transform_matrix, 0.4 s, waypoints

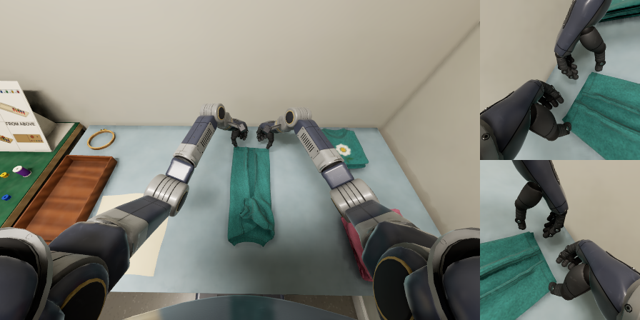R 632 -110 63, -11 6 -99, 86 51 -6, 42, tips 15 19 125, 21 75 126, 4 76 126, -13 76 122, -28 77 109. L 638 2 66, -11 -5 -99, -80 59 6, 41, tips 15 -18 124, 21 -75 125, 4 -75 125, -12 -76 122, -28 -78 109. Base. Head 0 55. Camera 107 -1 679, 57 0 -82, 0 -100 0
right matrix: -0.504 0.857 -0.108 0.632 0.857 0.512 0.062 -0.110 0.108 -0.062 -0.992 0.063; gripper: 0.042; thumb: 0.015 0.019 0.125; index: 0.021 0.075 0.126; middle: 0.004 0.076 0.126; ring: -0.013 0.076 0.122; little: -0.028 0.077 0.109
left matrix: -0.585 -0.803 -0.114 0.638 -0.804 0.592 -0.049 0.002 0.107 0.064 -0.992 0.066; gripper: 0.041; thumb: 0.015 -0.018 0.124; index: 0.021 -0.075 0.125; middle: 0.004 -0.075 0.125; ring: -0.012 -0.076 0.122; little: -0.028 -0.078 0.109
base: 0.000 0.000 0.000
head: 0.001 0.960

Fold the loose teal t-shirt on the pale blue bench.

right matrix: -0.502 0.856 -0.127 0.633 0.858 0.511 0.054 -0.102 0.111 -0.082 -0.990 0.012; thumb: 0.015 0.018 0.125; middle: 0.004 0.075 0.126; ring: -0.013 0.075 0.122; little: -0.028 0.078 0.109
left matrix: -0.596 -0.792 -0.132 0.640 -0.796 0.604 -0.035 -0.008 0.107 0.084 -0.991 0.014
